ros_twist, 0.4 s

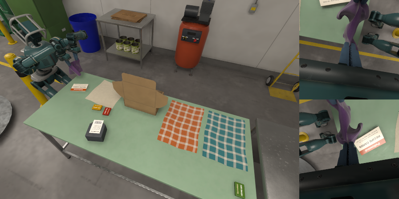R 433 -50 1036, 0 18 -98, 100 1 0, 2. L 432 51 1037, 1 -17 -99, -100 0 -1, 3. Base. Camera 1557 -882 1857, -23 63 -74, 93 37 2

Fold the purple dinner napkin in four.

right_twist: {linear: {x: 0.000, y: 0.000, z: 0.000}, angular: {x: 0.00, y: 0.00, z: 0.00}}
right_gripper: {position: 0.004}
left_twist: {linear: {x: 0.000, y: 0.000, z: 0.000}, angular: {x: 0.00, y: 0.00, z: 0.00}}
left_gripper: {position: 0.005}
cmd_vel: {linear: {x: 0.000, y: 0.107}, angular: {z: -0.001}}
